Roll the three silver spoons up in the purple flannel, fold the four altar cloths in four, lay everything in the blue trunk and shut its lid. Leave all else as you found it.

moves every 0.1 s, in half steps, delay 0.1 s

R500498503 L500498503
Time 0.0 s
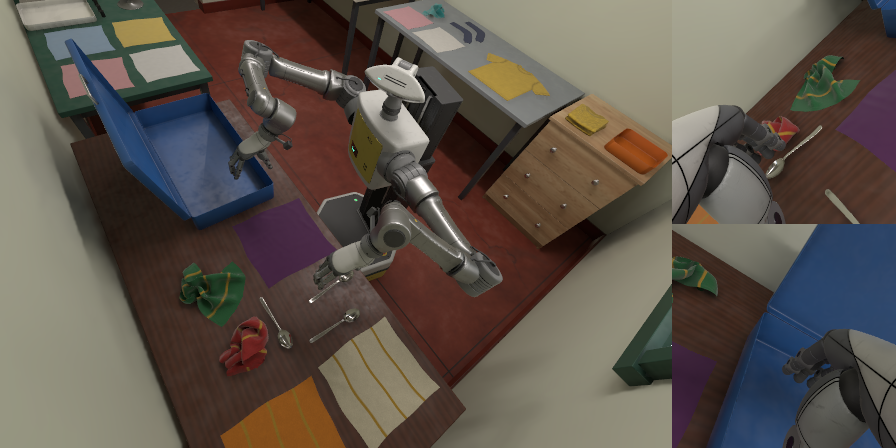C557 R454707429500600500408500462103t509490633i525612635m507613635r489613631e447660521 L527699335500600500592500538103t509510633i525388635m506387635r489387631e629689336

B496503505
B487512518
B475523535
B465531549
B459535556
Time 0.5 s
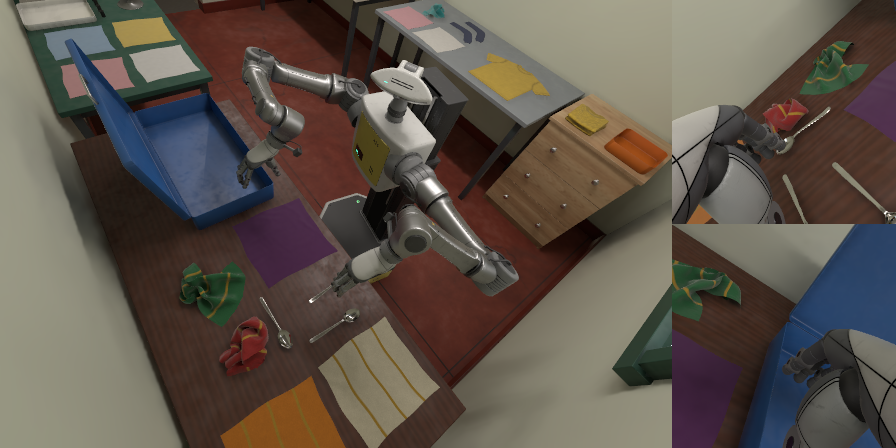C557 R470707414500600500411500453103t509490633i525612635m507613635r489613631e456660505 L552699327501600500588499547103t509510633i525388635m506387635r489387631e654689337

B460534555
B466529547
B477520533
B490509515
hold
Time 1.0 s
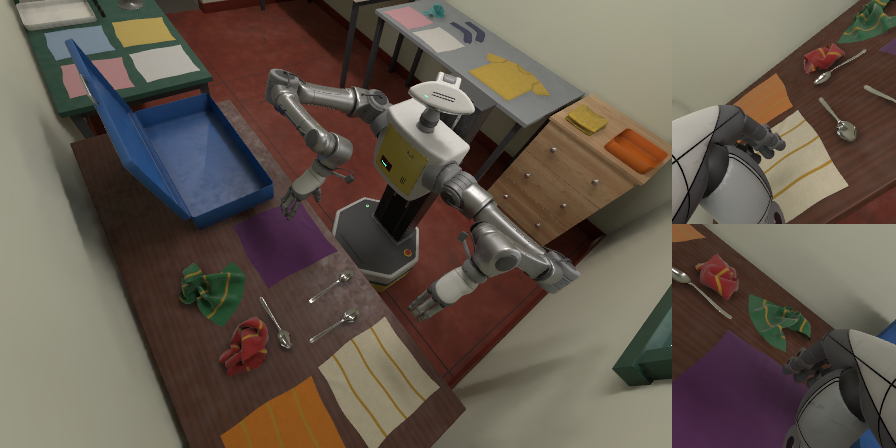C557 R501707393499600501419500441103t509490633i525612635m507613635r489613631e473661482 L595699319499600501581500559103t509510633i525388635m506387635r489387631e692688343

hold
hold
L512498501
hold
hold
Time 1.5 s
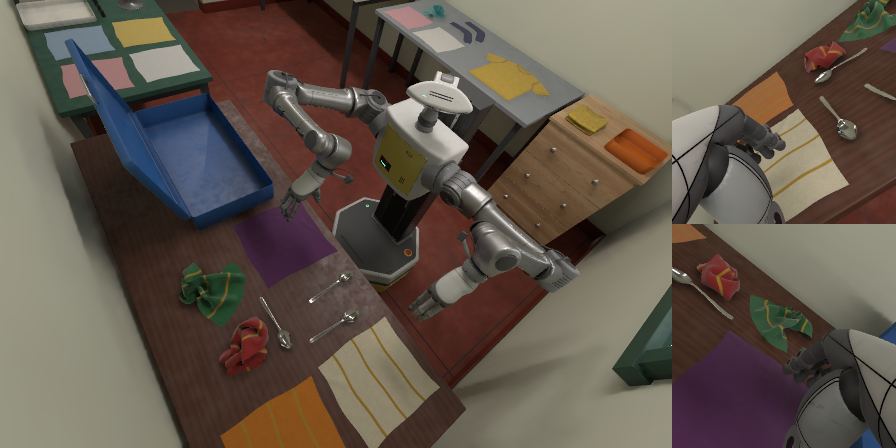C557 R500707393500600500419500441103t509490633i525612635m507613635r489613631e473660482 L594699319500600501581500559103t509510633i525388635m506387635r489387631e692689343

hold
hold
Li499500500m500507500r500502500
L503498502i496500500m499528494r499521500
Li493500500m499554474r499555485
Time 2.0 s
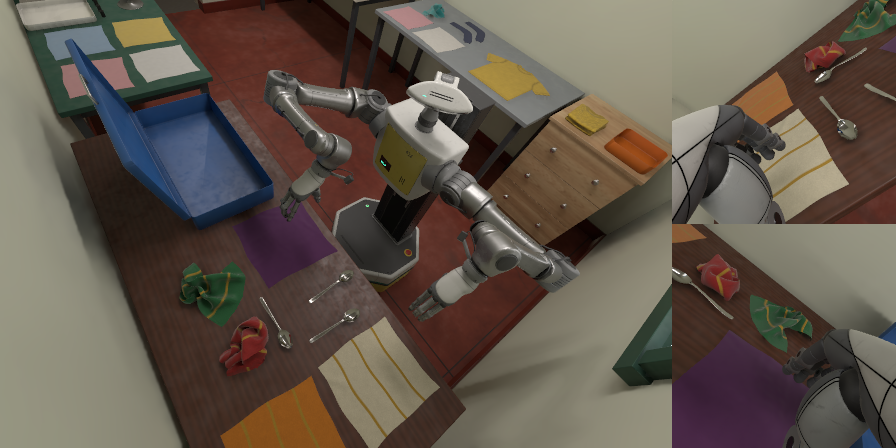C557 R500707393500600500419500442103t509490633i525612635m507613635r489613631e473660482 L593699319500600501581500559101t509510633i523387635m506399634r488393632e692689343

Li493500500m500554451r500562458
R500498503 Lr501543444
Lr502515458
Lm501502492
Lm501501494r501500494
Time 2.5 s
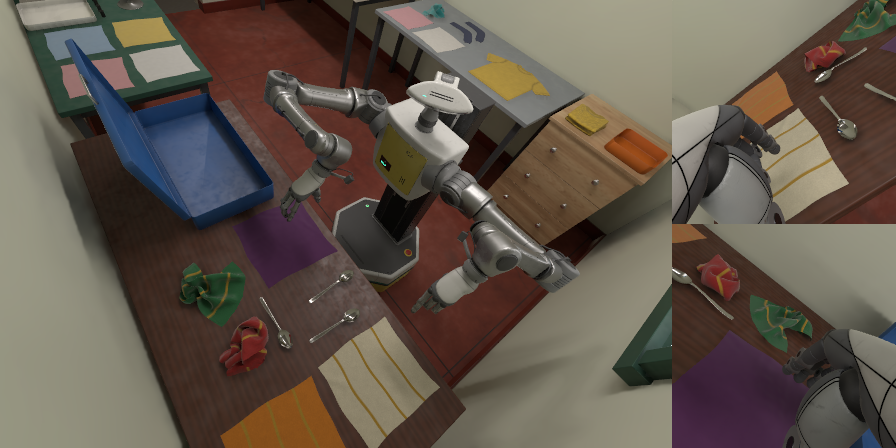C557 R500707393500600500419500442103t509490633i525612635m507613635r489613631e473660482 L593699319500600501581500559073t509510633i517388634m506453585r489457573e692689343

Lr500500498
hold
hold
R493494509 L484500508500510500500t501497501i500503501
R485488516 L467502510500522500500i500505502
R477486520 L459502513500528500500t500497501i500506502
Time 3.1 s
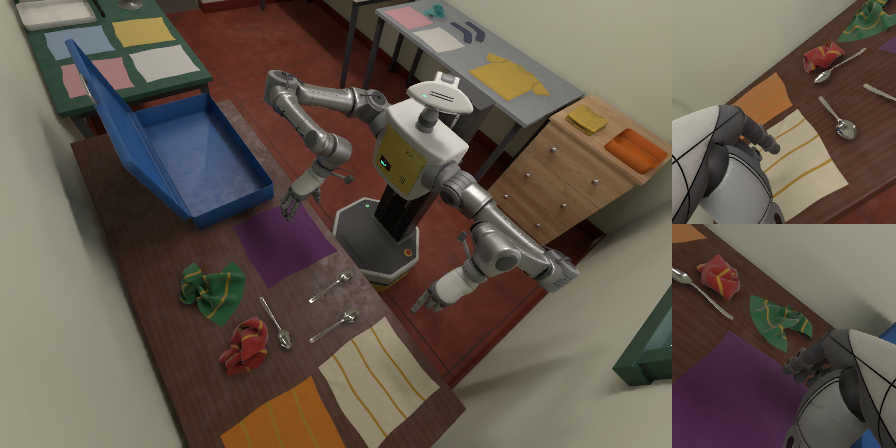C557 R499706394500600500419500442103t509490633i525612635m507613635r489613631e472660484 L591699319500600501584499554071t509509633i517389635m507453580r489457571e691687342

R477488520 L459504513499528502500t500491502i500512502m500500498r500500499
R477488520 L462506513499526502500t500498500i499503500m499500500r500499500
R478488518 L462508513499526502500t500498499i499501499
R477488520 L462508513500526503500t500500499i500499499m500500501r500500501
R477488520 L462510513500528503500t500498499i500502499
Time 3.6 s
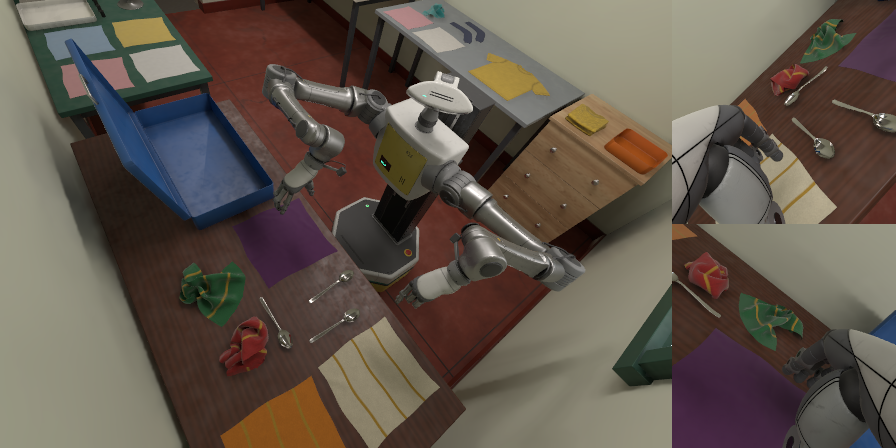C557 R493704399500600500419500442103t509490633i525612635m507613635r489613631e471660491 L580701322500600500595500532062t510503634i516397636m506453580r489456571e687678340

R474488520 L462512516500528500500t500496500i500503500
R474490520 L462512516500528500500t501496500i500504500
R473492522 L462512516499526502500t501495500i500505500
R474492523 L462512516500526503500t501496500
R473492522 L465514516500526503500t501496500i500504499
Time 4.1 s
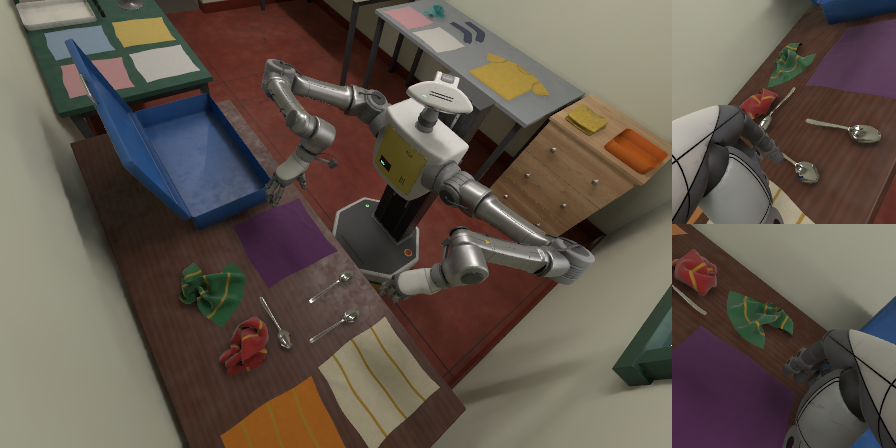C557 R486701403500600500419500442103t509490633i525612635m507613635r489613631e469660498 L570705325501600500600499508052t511497634i516403635m507453580r489457572e680661342

R473494522 L465514516499526502500t501495499i500505496
R473494522 L465516516500526500500t501495498i500505495
R473494522 L464516517500528500500t501495496i500504495
R471496521 L464516517500528503500t501495495i500503496
R471498521 L464516517500526503500t501496495i500504496
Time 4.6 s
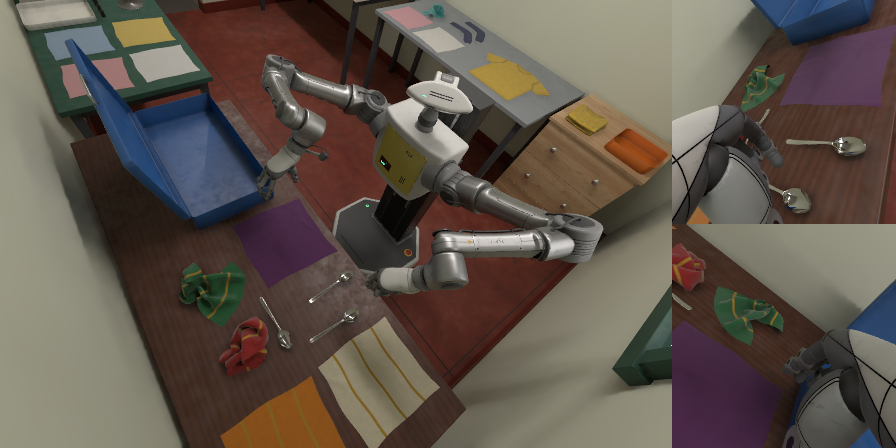C557 R478700409500600500419500441103t509490633i525612635m507613635r489613631e468660505 L561709329501600500599499483041t512489631i516411630m507453580r489457572e666641345

R470498522 L465518518500526500500t501496495i500503497
R469498524 L464520520500528500500t501493498i501506499m500500499r500500499
R469498524 L464522520500528500500t501483498i502516497m500500497r500500497
R469498524 L465524518502526501500t500500499i500502497m500499500r500500499
R469498524 L467526520502526501500t500502496i499499497m500500501r500500501
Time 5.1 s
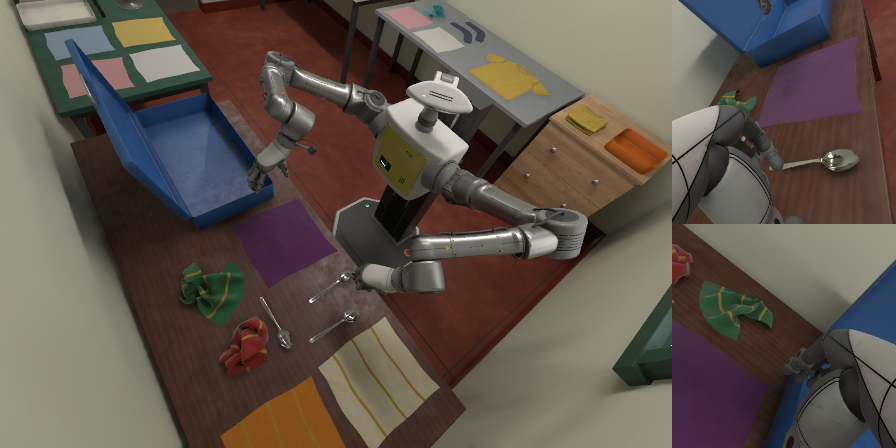C557 R470700414500600500419500442103t509490633i525612635m507613635r489613631e468662513 L551715333501600500592499460021t515476626i518424625m507453578r489456570e651638343

R466500524 L468528518499526502500t499505497i499497499
R466500524 L467530520499526502500t500499498
R465498526 L467532520500526500500t501496499i501504500
R466498524 L467534520502528501500t501496500
R465498526 L467534520502528501500t501495500i501504500
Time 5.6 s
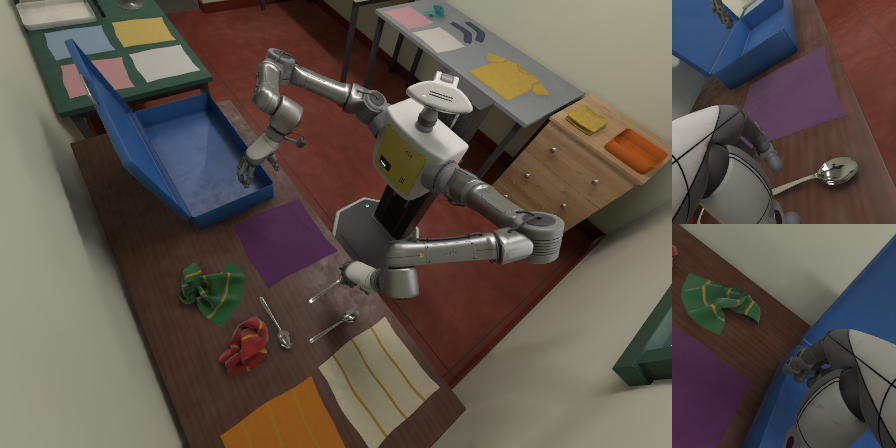C557 R461700419500600500419500441103t509490633i525612635m507613635r489613631e468663520 L542723337500600500579500439024t515478622i517423623m507453580r489457572e636641340

R463498524 L467534520500526500500t501496500i500503500
R463498524 L467536522500526500500t501496500i500504500
R463498524 L470536522499526502500t501496500i500503500
R466498524 L478526515499518502500t501496500
R479498517 L491512508500508500500t500495499i500505499m500500499r500500499
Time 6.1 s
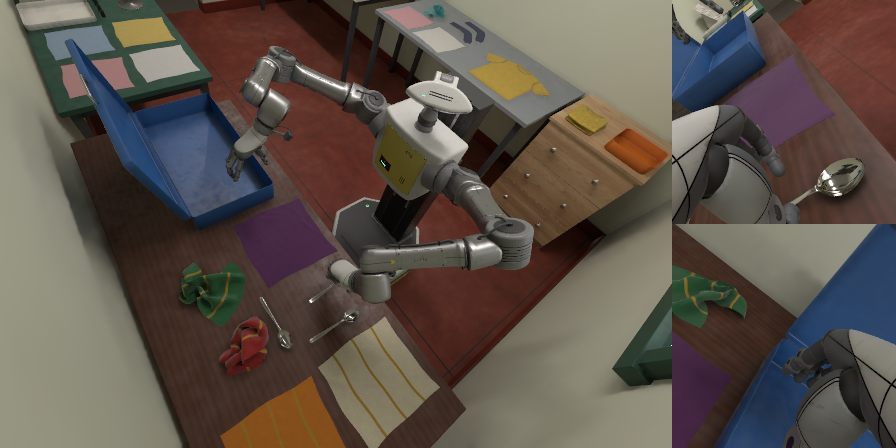C557 R451700425500600500419500442103t509490633i525612635m507613635r489613631e468665527 L533733342500600500562500422015t516472622i518428623m507453580r489456572e622647338

L500500503t500499500i500501500m500500501r500500499
Lt500498500i500502500m500499500
Lt500500501i500499501m500500501r500500501
Lr500500501
hold
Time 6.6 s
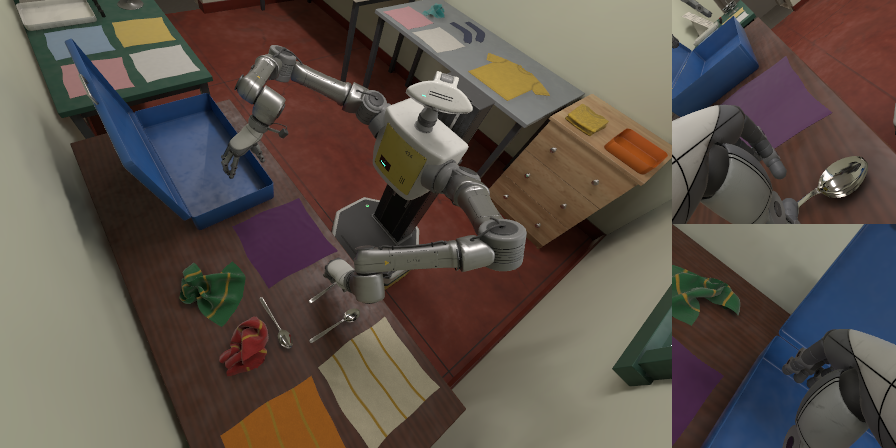C557 R449700427500600500419500442103t509490633i525612635m507613635r489613631e468665528 L532734343500600500561500421011t516469623i518430624m507453580r489456572e622647338

hold
R503496500 L503496502
hold
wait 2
R503494502 L502494501
R503482502e498484499 L502482501e496488499
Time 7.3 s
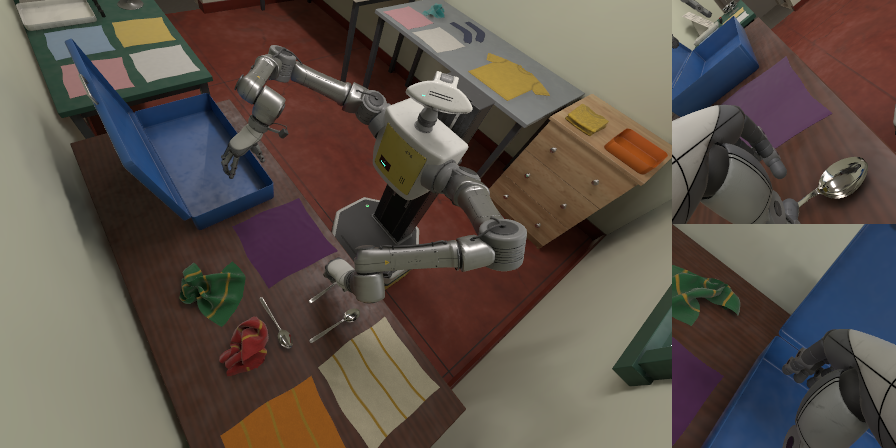C557 R449700427500600500419500442103t509490633i525612635m507613635r489613631e468665528 L532733343500600500561500421011t516469623i518430624m507453581r489456572e622647338

R502464501e500466497 L502464501e496470499
R502448501e500456497 L502448501e496458499
R502446501e498456496 L502446501e497458500
R502450501e498458496 L502450501e496458499
R502452501e498458496 L503454500e494458501
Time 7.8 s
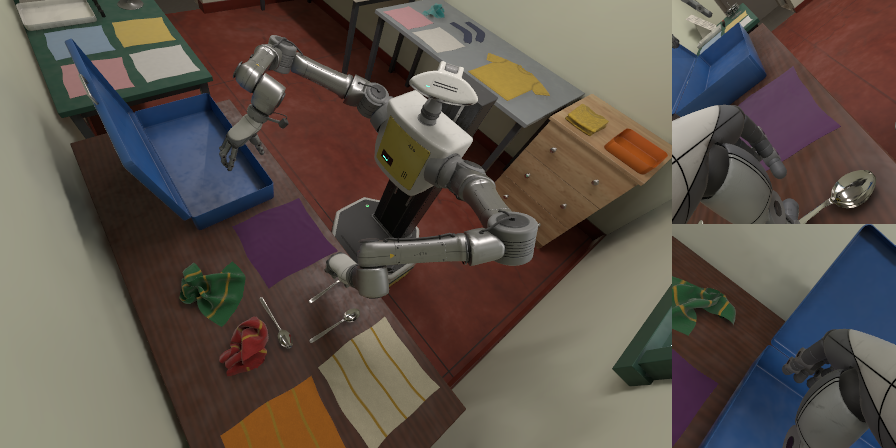C557 R449688427500600500419500442103t509490633i525612635m507613635r489613631e469654527 L532722343500600500561500421011t516469623i518430624m507453581r489456572e623637338

R502458501e500462497 L502460501e493460499
R502472501e498468499 L502472501e491468498
Le491486498
hold
hold
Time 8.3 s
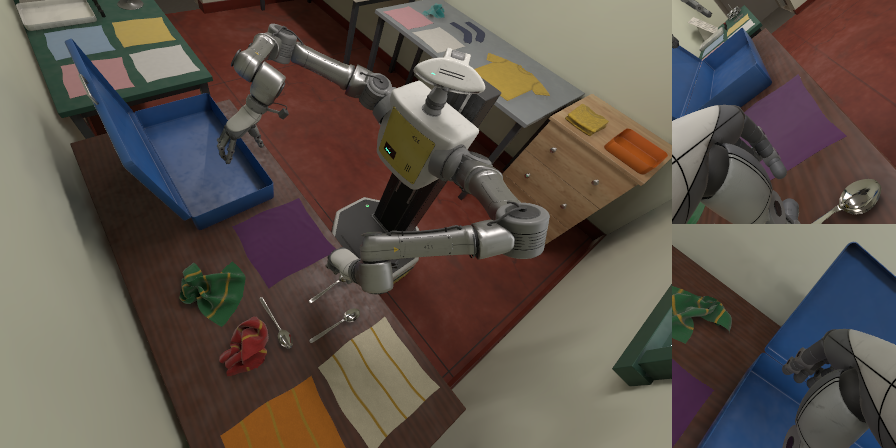C557 R449683427500600500419500442103t509490633i525612635m507613635r489613631e468648528 L532716343500600500561500421011t516469623i518430624m507453581r489456572e622630338

hold
hold
hold
L504498495496500502500
L507498485492500504500
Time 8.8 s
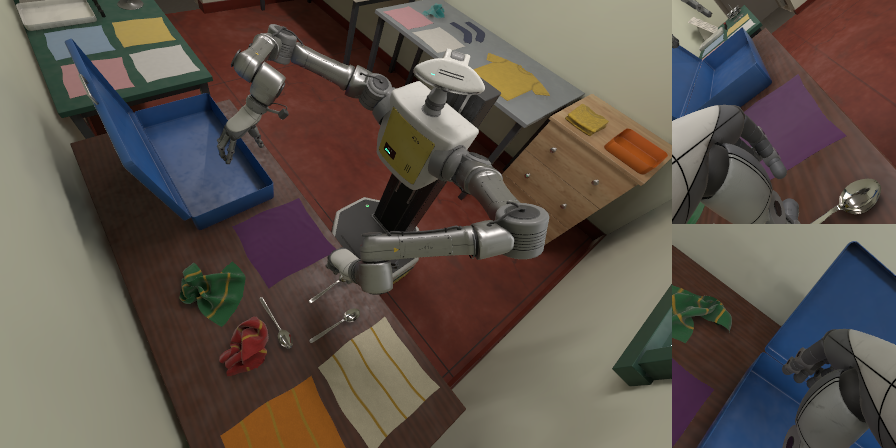C557 R449683427500600500419500442103t509490633i525612635m507613635r489613631e468647528 L533716342500600499561499421011t516469623i518429624m507453581r489456572e622630338

L512496471486500504500
L517492460479498507500
L521490448473498509500
L524486437467498512500
L527482430463500514500e538476510
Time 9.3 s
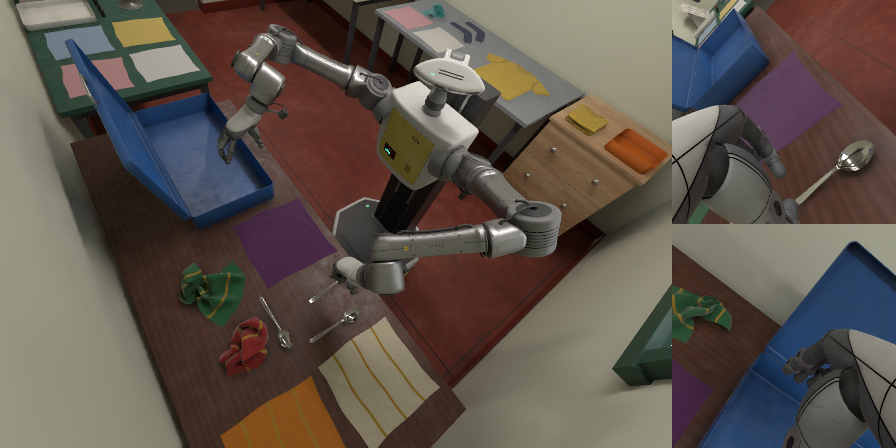C557 R449683427500600500419500442103t509490633i525612635m507613635r489613631e468647528 L536715330493598480562488423011t516469623i518429624m507453581r489456572e630627339

L530474427459502516500
L531466428457504519500
L532462434456506524500
L529458444455512528500e570492512
L525454461457516532500e573496511
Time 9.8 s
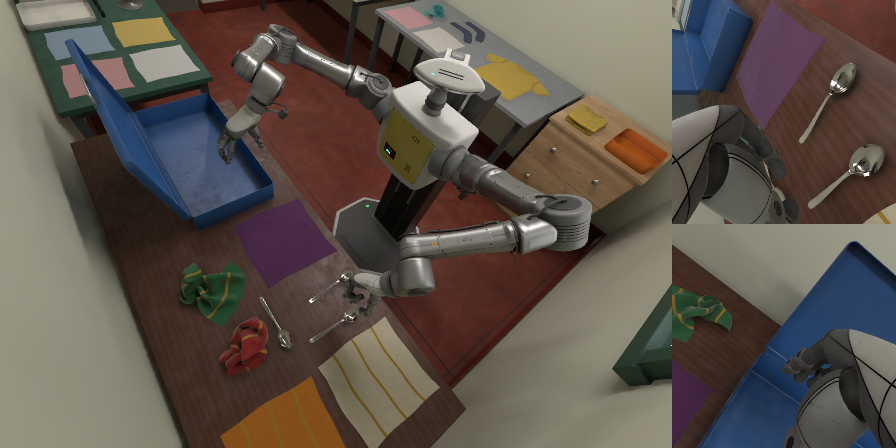C557 R449683427500600500419500442103t509490633i525612635m507613635r489613631e468647528 L543706310473580447563473427011t516469623i518429624m507453581r489456572e647622341

L518450484460522535500e577506509
L511448509466526540500e578518508
L506448531474526543500e579530506
L503446548484524549500e578544501
L502442555500520551500e577560497
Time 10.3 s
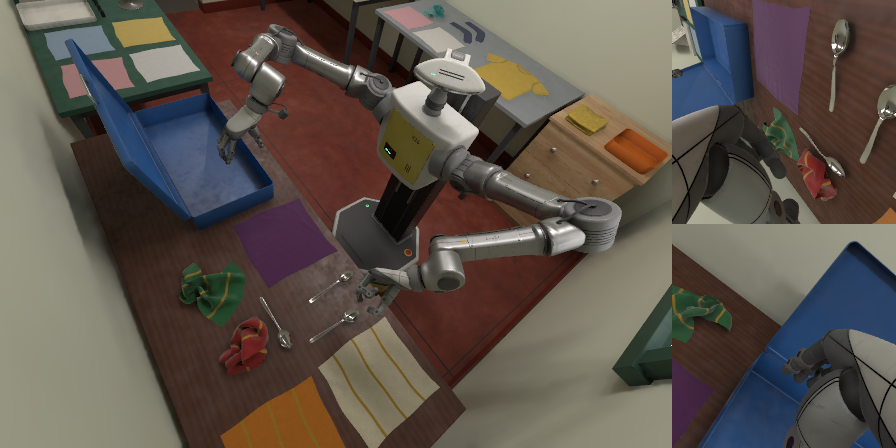C557 R449682427500600500419500442103t509490633i525612635m507613635r489613631e468647528 L544691312437547438558475422011t516469623i518429624m507453581r489456572e669629343

L502440550519514550500e565574492
L501438531534506547500
L501444518545504540500e534582483
L501448506550504534500e518580481
L499458502550510527500e505576478
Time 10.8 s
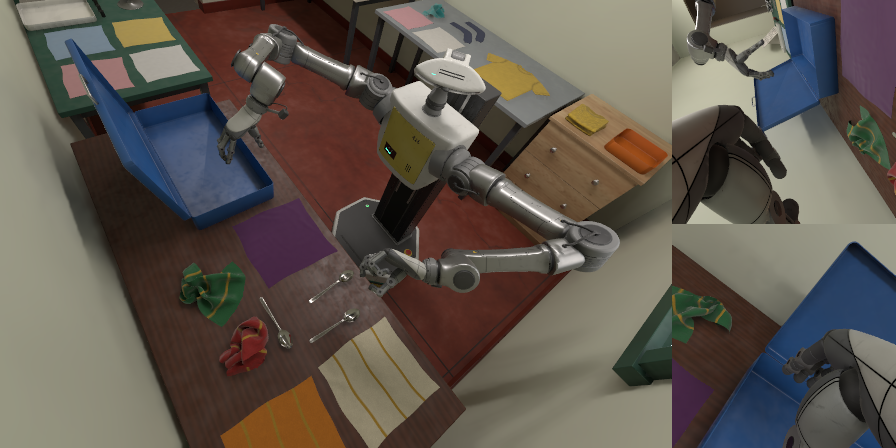C557 R449682426500600500419500442103t509490633i525612635m507613635r489613631e468647528 L542676321418535455554521418011t516469623i518429624m507453581r489456572e681650340

L495468506548516520500e494576475
L489480517543522513500e479574471
L485496529540528504500e466570468
L479512542536532493500e450564466
L475528551534534483500e443558465
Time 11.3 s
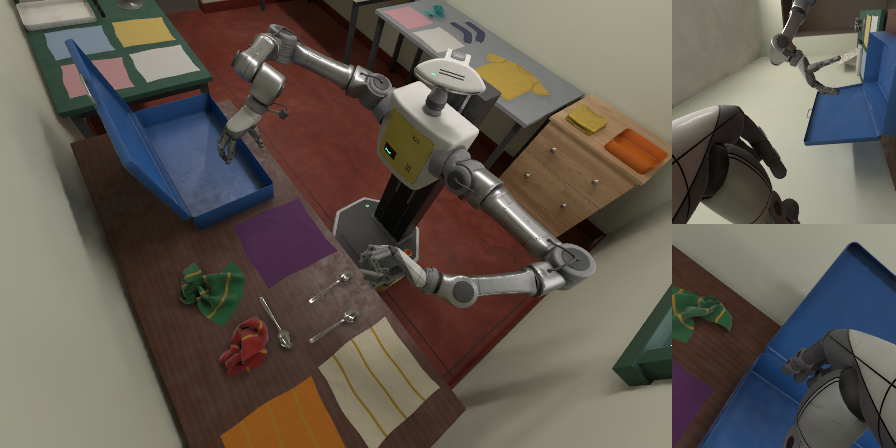C557 R449682426500600500419500442103t509490633i525612635m507613635r489613631e468647528 L538673328409540487535556425011t516469623i518429624m507453581r489456572e676668333

L473542557528536474500e433548465
L473556560526534464500e428536466
L474564559519532456500e421524468
L477568555513528451500e418516471
L480572551506522447500e417512476
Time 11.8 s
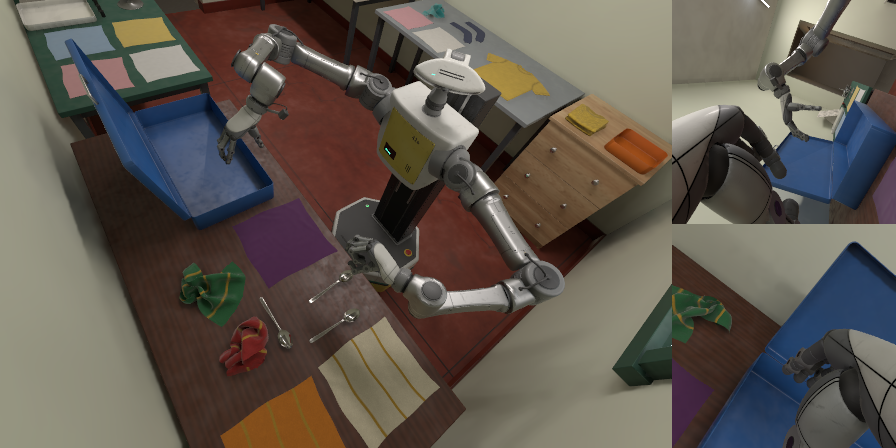C557 R449683426500600500419500442103t509490633i525612635m507613635r489613631e468648528 L531690344428566522533560427011t516469623i518429624m507453581r489456572e658676325

L485572542501518444500e421504481
L489570527492512445500e420496483
L493568515485508448500e424492486
L496560502481504450500e429484490
L499552492479500455500e438478492
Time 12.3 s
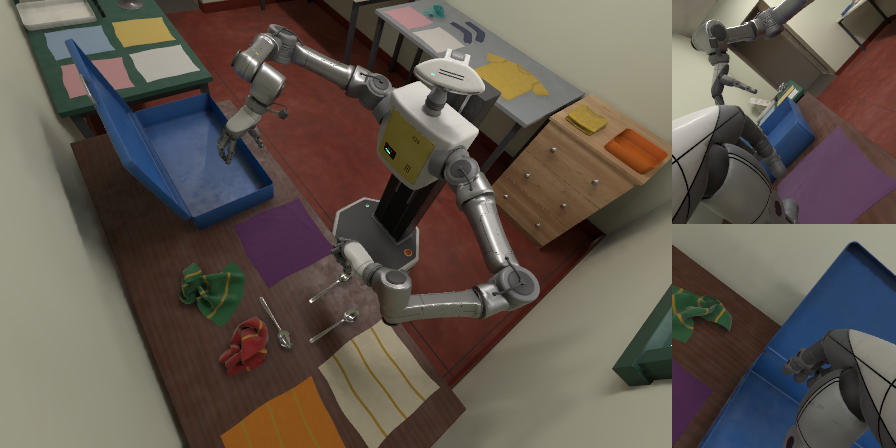C557 R449683427500600500419500442103t509490633i525612635m507613635r489613631e468647528 L530710350470593522548535420011t516469623i518429624m507453581r489456572e639675321

L501542486477496461500e448480495
L502532484476496469500e457482497
L502524481480496474500e464484497
L502518484485494480500e473490499
L503512487488496486500
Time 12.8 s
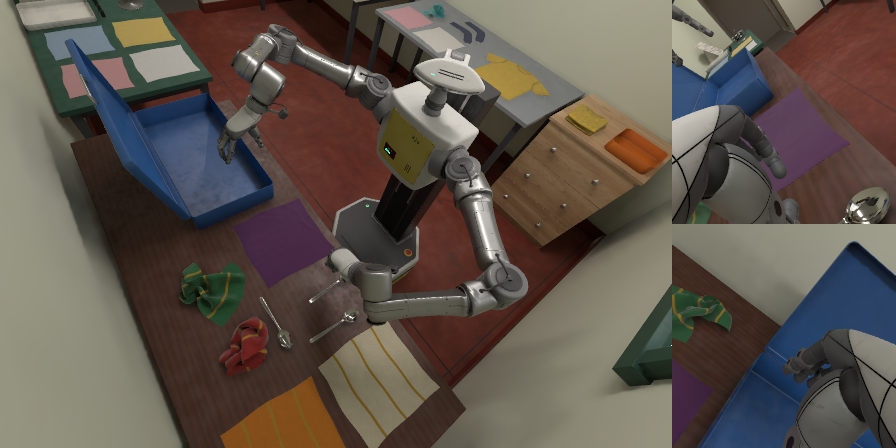C557 R449683427500600500419500442103t509490633i525612635m507613635r489613631e468647528 L531719345496600504557506418011t516469623i518429624m507453581r489456572e629671320

L502506491492498491500
L502500497495498496500
hold
hold
L500504503
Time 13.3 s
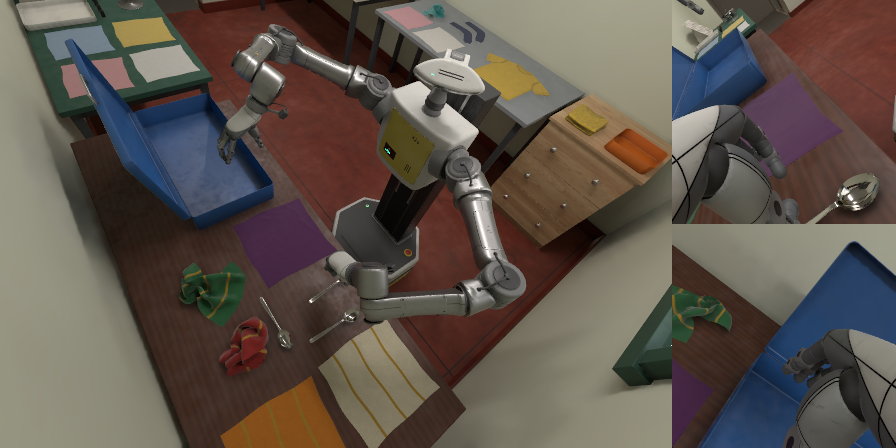C557 R449682427500600500419500442103t509490633i525612635m507613635r489613631e468647528 L531720343500600500558500419011t516469623i518429624m507453581r489456572e628669321

L499532502
L499560502
L499572502500498500500
L499568502
L499556502
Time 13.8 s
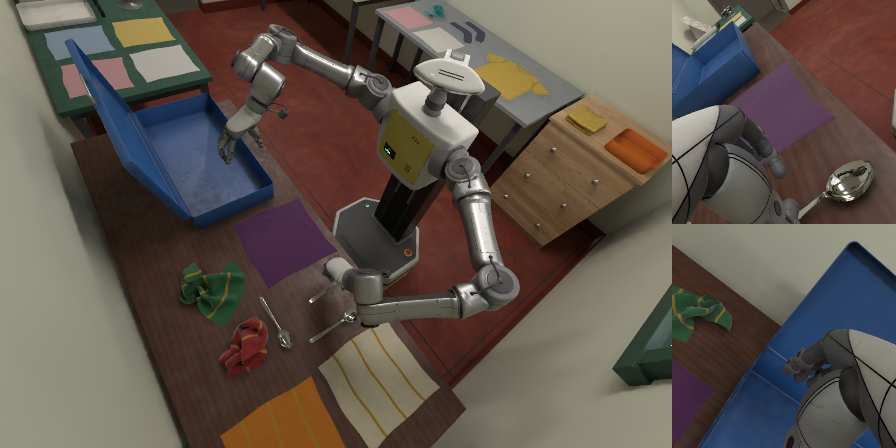C557 R449683426500600500419500442103t509490633i525612635m507613635r489613631e468647528 L531734343500600500559500419011t516469623i518429624m507453581r489456572e627676321

L500546503
L500538503
L502532501
L502526501
L502518501
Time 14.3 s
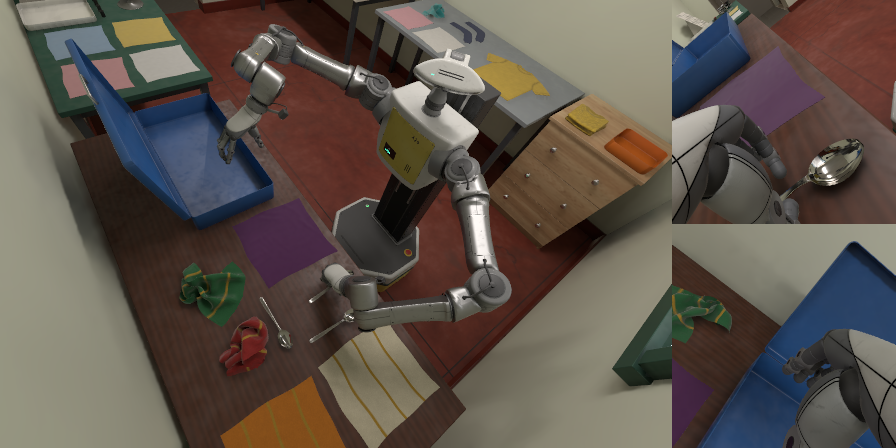C557 R449683427500600500419500442103t509490633i525612635m507613635r489613631e468647528 L530745343500600500559500419011t516469623i518429624m507453581r489456572e627681321

L502508501
L502502501
hold
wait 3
L502500501
hold
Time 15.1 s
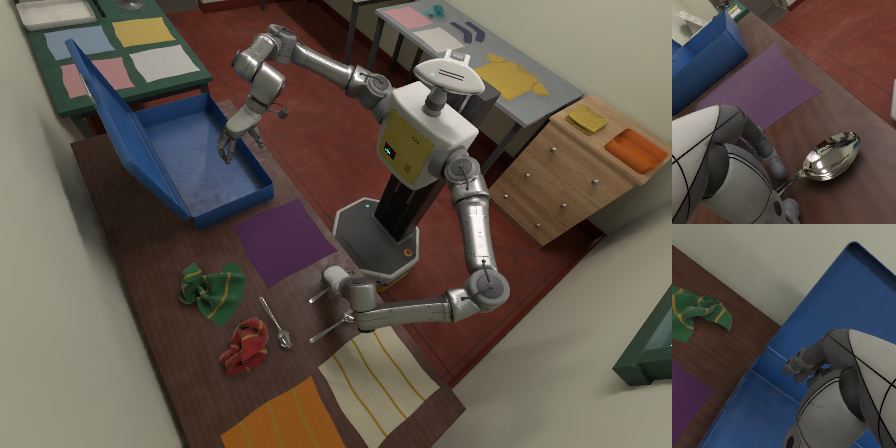C557 R449683427500600500419500442103t509490633i525612635m507613635r489613631e468647528 L531746343500600500559500419011t516469623i518429624m507453581r489456572e627682321

L502502501
hold
L500500503
L500500503
hold
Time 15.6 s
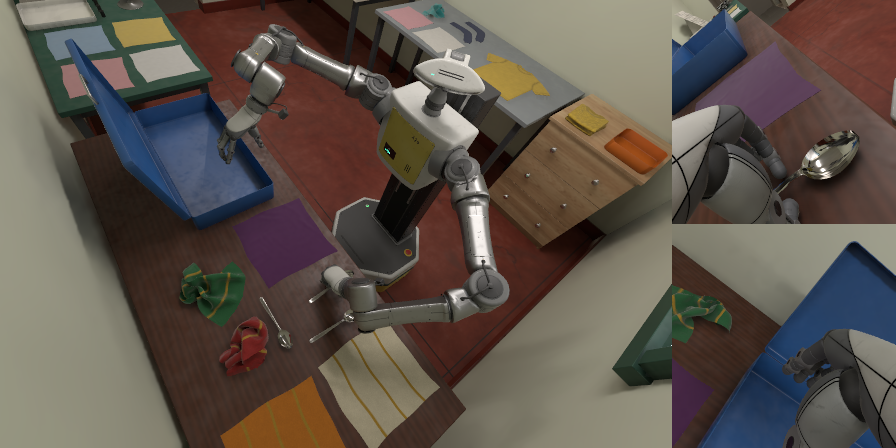C557 R449683427500600500419500442103t509490633i525612635m507613635r489613631e468647528 L530747343500600500559500419011t516469623i518429624m507453581r489456572e626682321

L502500501
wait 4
L502500501
hold
L502502501
hold
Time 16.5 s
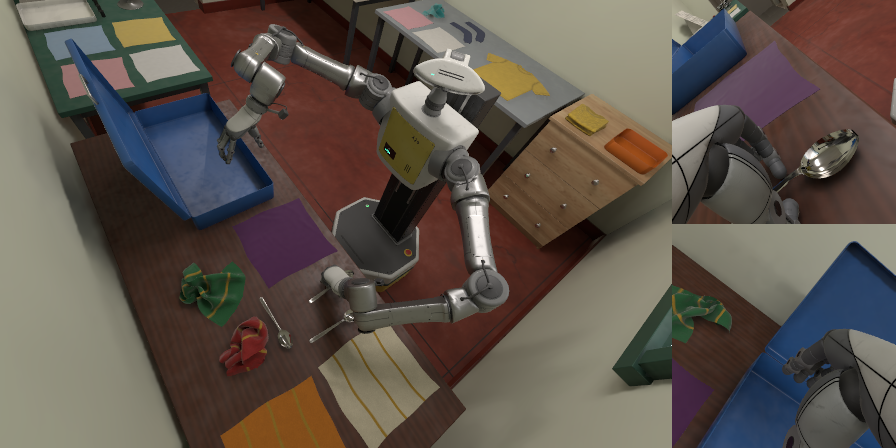C557 R449683427500600500419500442103t509490633i525612635m507613635r489613631e468647528 L531747343500600500559500419011t516469623i518429624m507453581r489456572e626683321

L500502503
hold
L502500501
Li499499500
hold
Li499499500
hold
Li499499501
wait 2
Lt501496500i500502501
Lt501494499i501505500
Lt501494500
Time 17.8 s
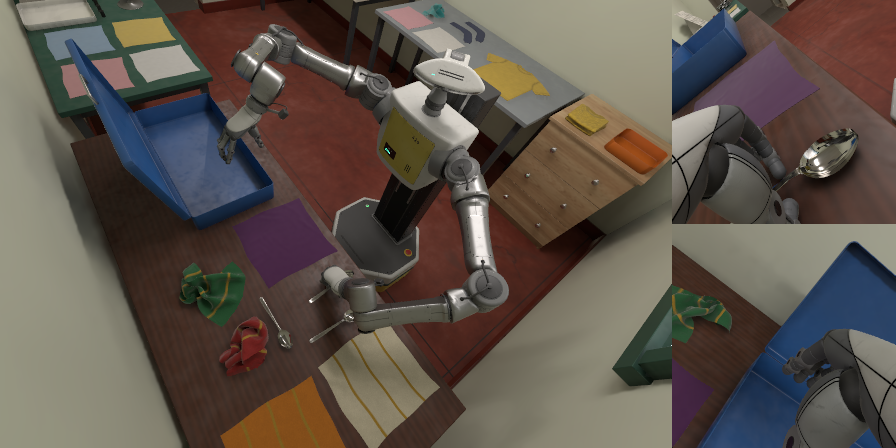C557 R449682427500600500419500442103t509490633i525612635m507613635r489613631e468647528 L530748343500600500559500419009t517467623i518430624m507453580r489456572e626683321

Lt501495500i501505500
Lt501496500i500505500
Lt501495500
Lt501495500i500505500
Lt501495500i501504500
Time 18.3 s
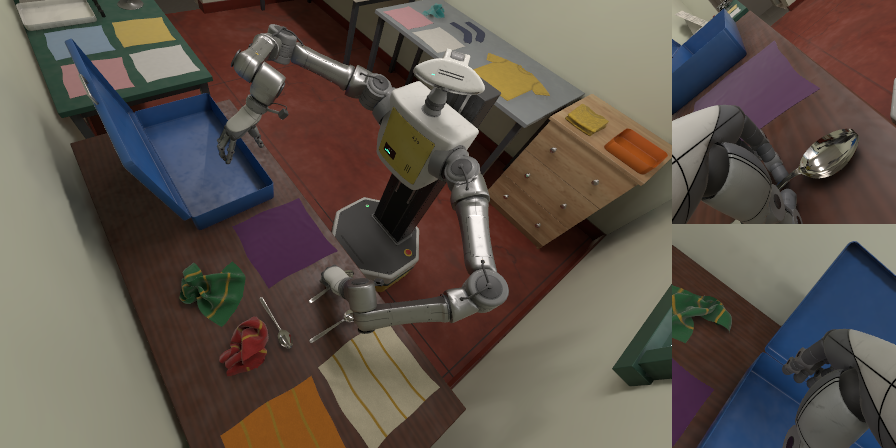C557 R449683427500600500419500442103t509490633i525612635m507613635r489613631e468647528 L530748343500600500559500419000t518459622i519437623m507453580r489456572e626683321

L502500501t501496500i501504500
Li500504500
Li500504500
Lt500498499i500501499
Lt501494498i501504498m500500498r500500498
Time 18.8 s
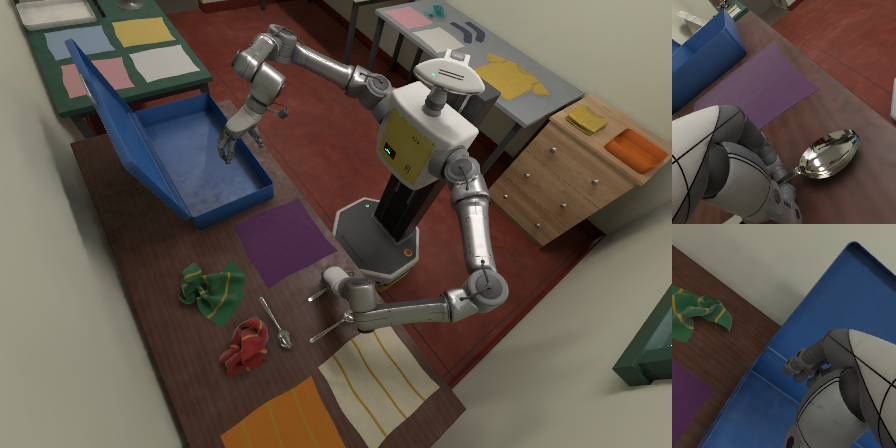C557 R449682427500600500419500442103t509490633i525612635m507613635r489613631e468647528 L530748343500600500559500419000t519455623i519442624m507453580r489456572e626683321

Lt501492497i501506497m500500496r500500497
Lt501492497r500500497
L502500501t501493497m500500496r500500497
Lt501493497m500500497r500500497
Lt501493497m500500497r500500497
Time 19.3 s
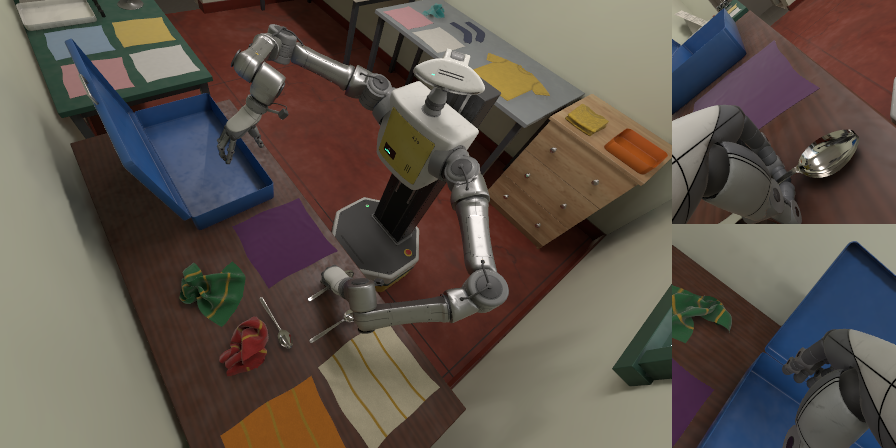C557 R449682427500600500419500442103t509490633i525612635m507613635r489613631e468647528 L531748343500600500559500419000t519454622i519442623m507453575r489456568e626683321

Lt500493497m500500497r500500497
Lt500493497m500500497r500499497
Lt500493497m500500497r500499497
Lt500495498i501504498m500500499r500500499
Lt499503499i500497499m500500502r500501503
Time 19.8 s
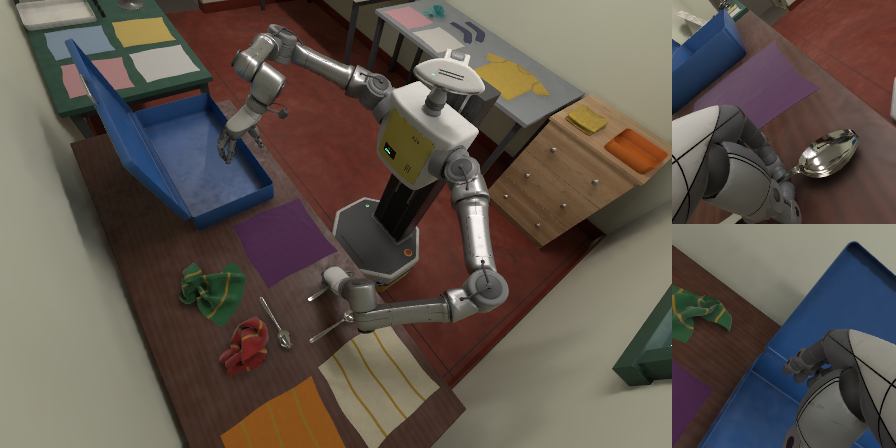C557 R449683427500600500419500442103t509490633i525612635m507613635r489613631e468647528 L531748343500600500559500419000t519454622i519442623m507453571r489455563e626683321

Lt498512500i499490500m499500508r500501506
Lt497515500i498488501r500500507
Lt498513501i498489502r500500505
Lt498509501i498491502m500500503r500500503
Lt500503500m500500502
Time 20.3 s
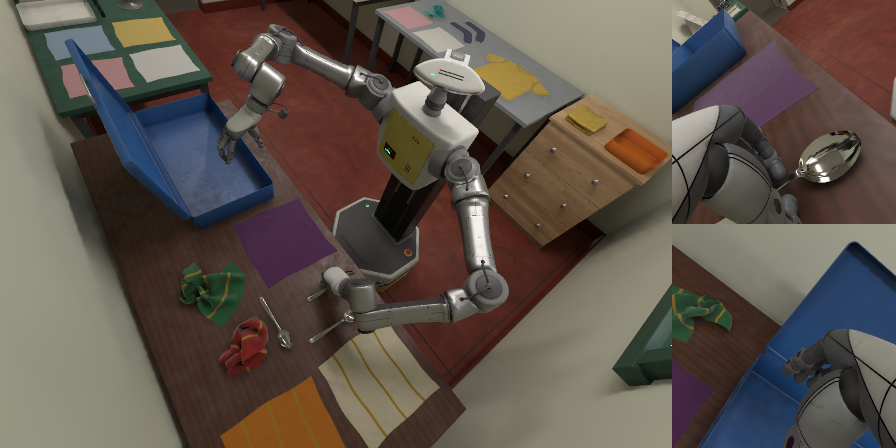C557 R449682427500600500419500442103t509490633i525612635m507613635r489613631e468647528 L531748343500600500559500419010t517469622i518431623m506453579r489457571e626683321

Li499495501
Lt500499500i499496501
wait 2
L502486504
L502472504t500496499i500503500m500500499r500500499
L503464505t500493498i501508497m500500496r500500497
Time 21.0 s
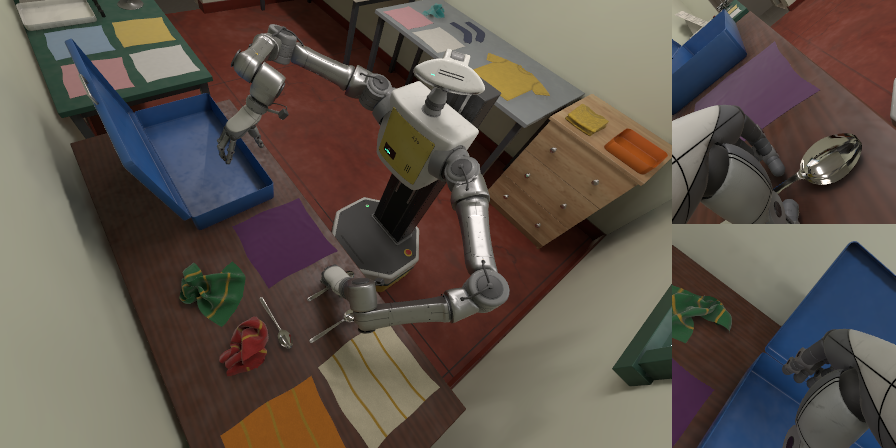C557 R449683426500600500419500442103t509490633i525612635m507613635r489613631e468648528 L531745343500600500559500419013t516469622i517426624m506453580r489457571e627682321

L505464504t500493498i501508497
L505464504t500503501i500499501m500500502r500500501
L502466504m500500502
L502478504m500500503
Lr500500501
